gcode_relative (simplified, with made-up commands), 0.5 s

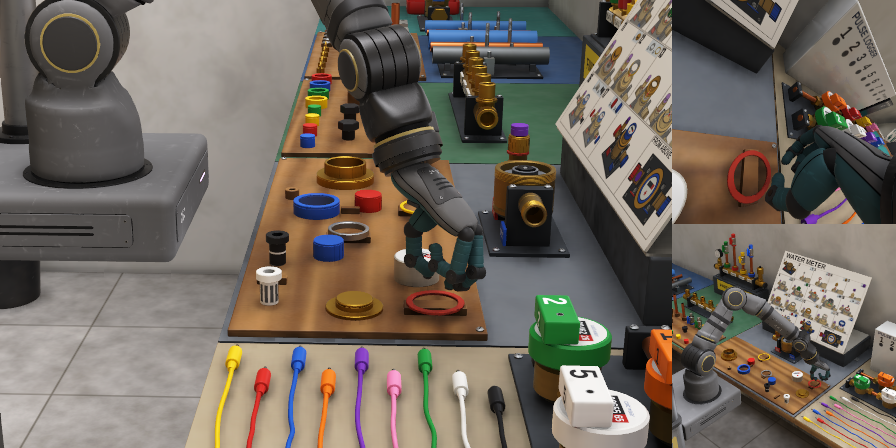R 455 -275 864, -15 3 -99, 72 -68 -14, 7, tips 15 26 91, 15 53 92, 5 36 62. Base. Camera 389 -1261 1264, -3 95 -32, 100 3 0

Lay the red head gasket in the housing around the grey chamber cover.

G91 G1 X-0.4 Y-3.9 Z-2.2 A-2.6 B-3.5 C-19.2 S6.2
